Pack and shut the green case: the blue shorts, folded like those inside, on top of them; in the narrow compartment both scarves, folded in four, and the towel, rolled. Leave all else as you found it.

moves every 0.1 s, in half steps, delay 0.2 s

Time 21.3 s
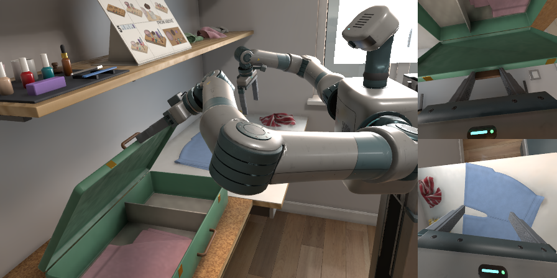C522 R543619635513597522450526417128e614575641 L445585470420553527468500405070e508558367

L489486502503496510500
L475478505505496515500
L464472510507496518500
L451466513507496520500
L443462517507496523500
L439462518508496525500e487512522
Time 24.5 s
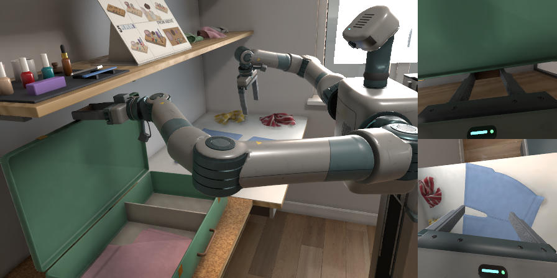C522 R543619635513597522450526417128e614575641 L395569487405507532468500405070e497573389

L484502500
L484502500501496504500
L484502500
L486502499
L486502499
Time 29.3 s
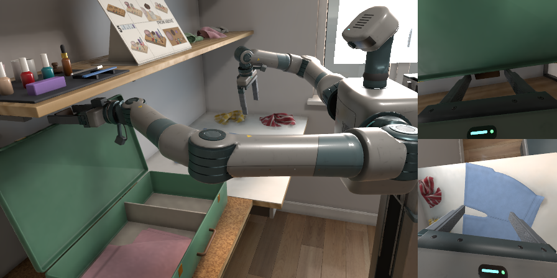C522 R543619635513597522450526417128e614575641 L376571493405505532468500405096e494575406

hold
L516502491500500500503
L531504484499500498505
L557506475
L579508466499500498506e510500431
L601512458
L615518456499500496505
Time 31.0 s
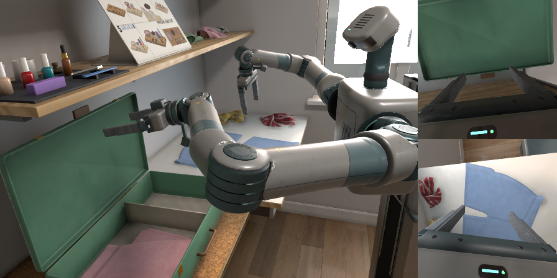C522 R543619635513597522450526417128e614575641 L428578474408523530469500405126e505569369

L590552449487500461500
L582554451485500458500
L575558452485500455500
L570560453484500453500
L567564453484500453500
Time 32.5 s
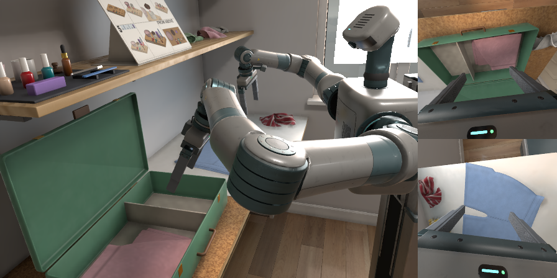C522 R543619635513597522450526417128e614575641 L471612448459590513469499405126e515560356

L543540471487500461500
L536530477490500469500
L527522482493500477500
hold
L509506492498500494500
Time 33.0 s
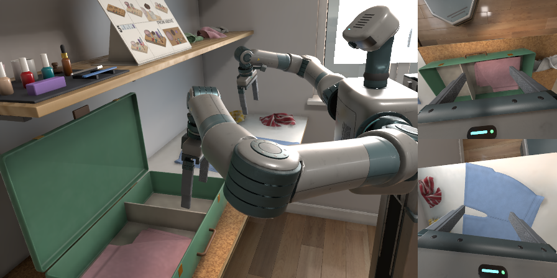C522 R543619635513597522450526417128e614575641 L480621442486599504468500405126e513563358

hold
hold
hold
R500500484500498500500 L500502497
R497504466498498501492 L500504494499500498494
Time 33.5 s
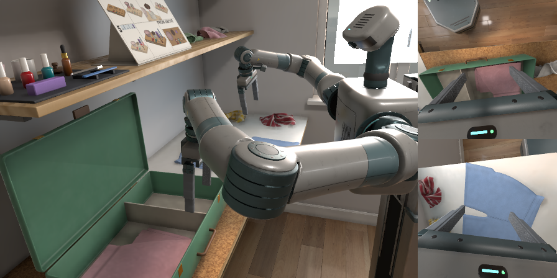C522 R543619635513597522450526417128e614575641 L482622441492600502468500405126e512564358

R492510441497494503500 L500510494500498497500e500500500
R488516418494494502488e475484498 L501516492500498497494
R482522397494490502500 L499520490500496497500
R479526381491490502493 L499524490499496498493
R479528371490488503500 L498526489499496498500
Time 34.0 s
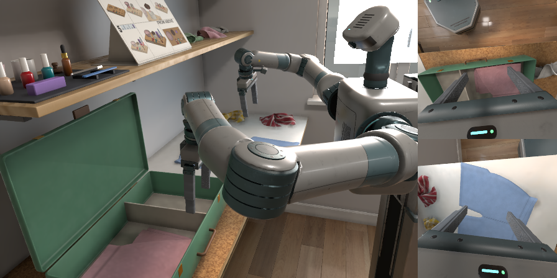C522 R542621626512597521452524416114e612574641 L482624440493600502469500405114e512564358

R478528366490488503493 L499526490499496498494
R479530365490488503500e433446484 L499526490500496497500
R479530362490488503493e425442480 L499526490500496497493
R479530362488488505500e420442474 L498528489500496497500
R478530364488488505494e411458473 L498526489500496497493
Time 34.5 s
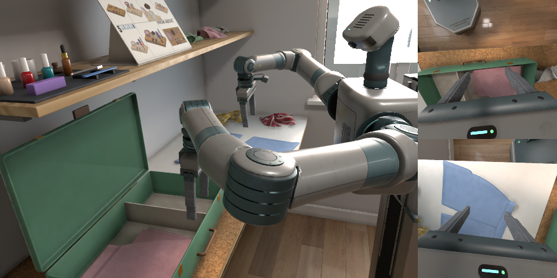C522 R537627601509598517459519411093e602566639 L481630439495600501472500404094e512566357

R478530364488488505500e402466468 L499526490500496497500
R478530364490488503493e395466464 L499526490500496497494
R478530364490488503500e390462455 L499526490499496498500
R478528364490488503493 L499526490499496498493
R477528362488488505500 L498526489499496498500
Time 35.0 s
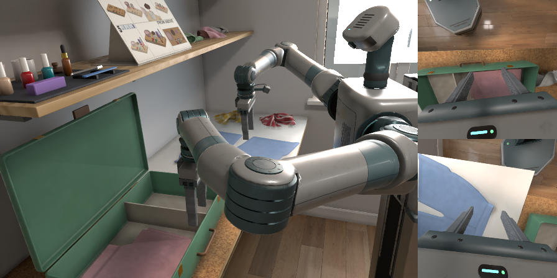C522 R532633575505599511466512407080e584557634 L480635437497600501474500403081e512569356

R478528364488488505494 L499526490500496497493
R478530364488488505500e384478426 L499526490499496496500
R476530365488488505495e385484422 L499526490499496496495
R479528374490490503500e393486418 L499524490
R480524388490490503500e408496426 L501522492499496498500
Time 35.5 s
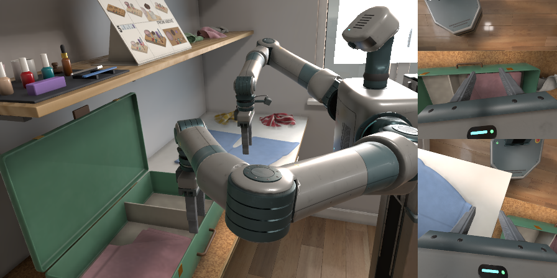C522 R528639548502600505473506404062e562551621 L480641435499600500477500403062e512572356

R486518410493492504500e426498435 L500516494
R490512433494494502500 L502512496
R493508458
R497504479497498503497
R501500492498498501497
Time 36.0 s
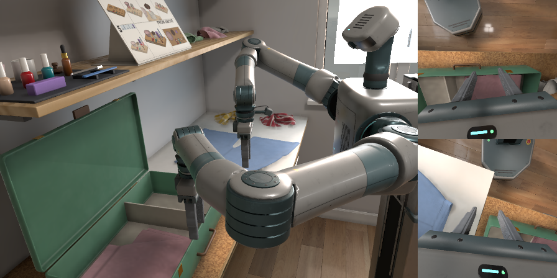C522 R525644529500600501479501402062e544548607 L479645433500600499479499402062e512574356

hold
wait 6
R501500502 L501498502
hold
hold
B500498499
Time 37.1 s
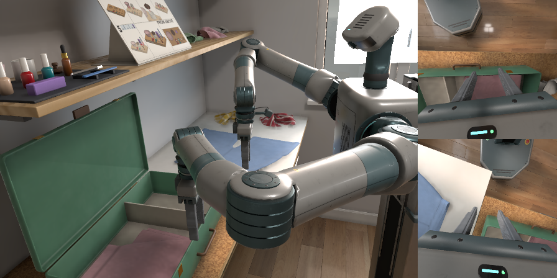C522 R524644527500600500480500402059e542549605 L479645433500600499479499402062e512575355

B499492496
B497483493
B495474489
R505500509 L505494509 B493465485
L505494509500500500500 B492457481
L504496505 B491450478
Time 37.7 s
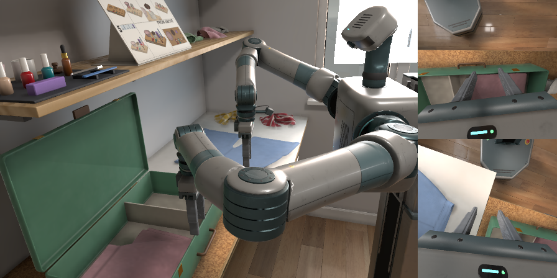C522 R527644535500600501478501402059e547549613 L480645442500600500477500403062e512575364

B489444475
B488439473
B487435471
B487433470
B486431469
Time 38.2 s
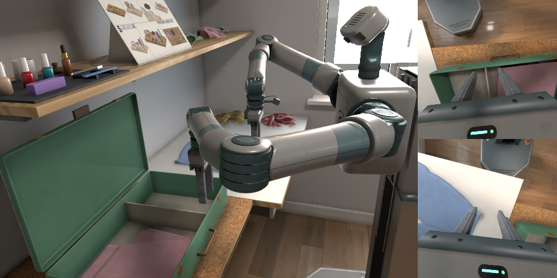C522 R541644570500600500470500405059e567549646 L487645481500600500469500405062e512575400

B486430469
B486430469
B487433470
B488436471
B488440473
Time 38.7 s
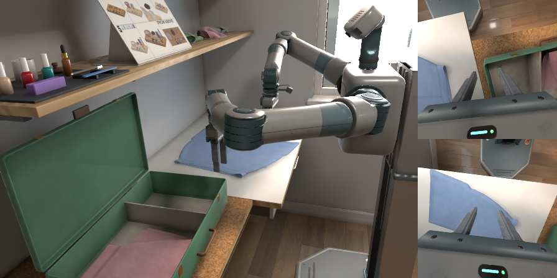C522 R565644614500600500459500409059e600549686 L501645532500600500458500409062e516575449

B489445476
B491452479
B493459481
B494467485
B495475489
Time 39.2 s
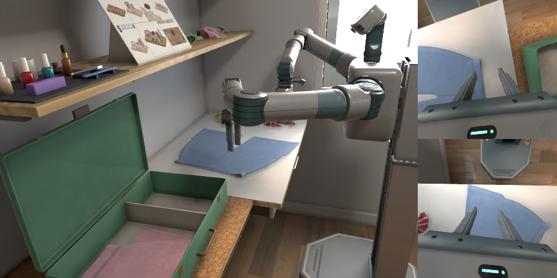C522 R589644649500600500451500413059e630549718 L518645574500600499450500413062e525575489

B497484493
hold
hold
hold
hold
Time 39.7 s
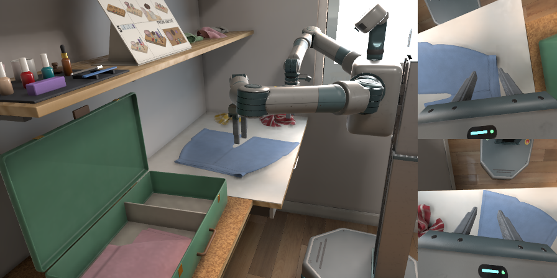C522 R599644662500600500447500415059e642549729 L525645590500600499447500415062e529575504

hold
hold
R504510499 L504510499500500500497
R506526495 L503524497500500500496
R509548492 L505546493
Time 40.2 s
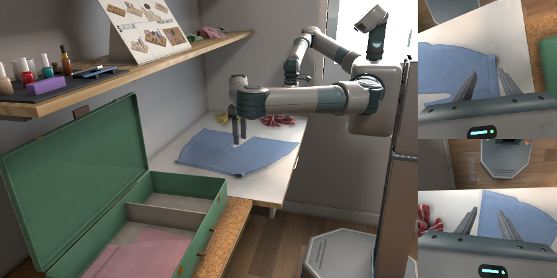C522 R599644661500600500447500415059e642549729 L525645589500600500447500415062e529575504

R512568490500500500497 L505564493
R515586487e464558502 L509582492
R518600487e462566501 L509594492500500500496
R520608486e460574500 L511602491
R520610486498500501496e462580496 L511604491501500502500
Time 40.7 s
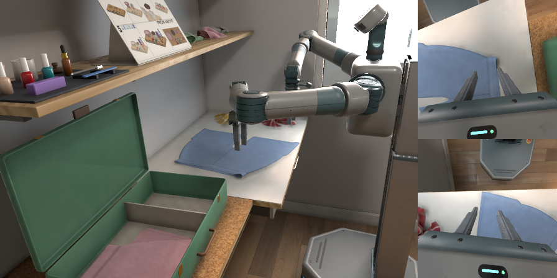C522 R600654660500600500447500415056e638555729 L525654588500600500447500415058e528580503

R518604484 L511598491
R517592486 L509588492
R515574490 L509570492
R512556492 L506552495
R509534495 L506530498
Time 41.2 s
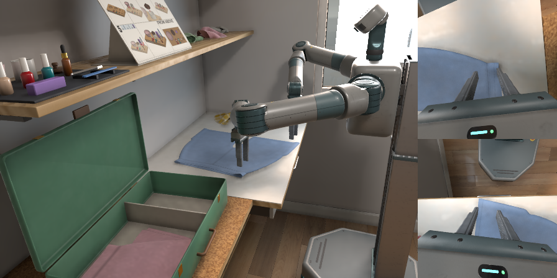C522 R603675658500600500447500415052e631570729 L527674586500600500447500415054e528590503

L504514499
hold
R502500499 L502500499
hold
hold
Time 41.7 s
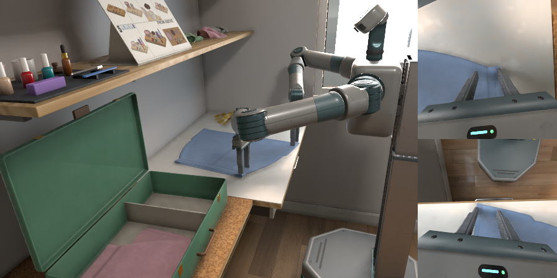C522 R605682657500600499447500415052e630577728 L527681586500600500447500415054e529594503

hold
hold
R500498497
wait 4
R503500500 L503500500
R503502500 L503502500
R503504500 L503504500
R502506499 L502506499
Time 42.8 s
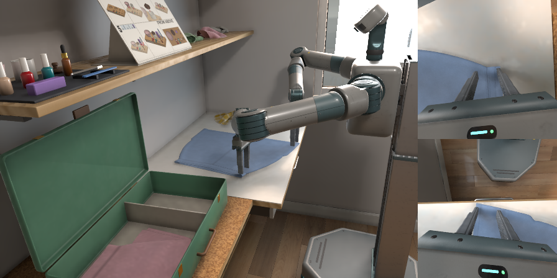C522 R605682656500600500447499415052e629577728 L527681586500600500447500415054e529594503

R502506499 L502506499
R502506499 L502506499
L503506500
R503504500 L503506500
R503504500 L503506500
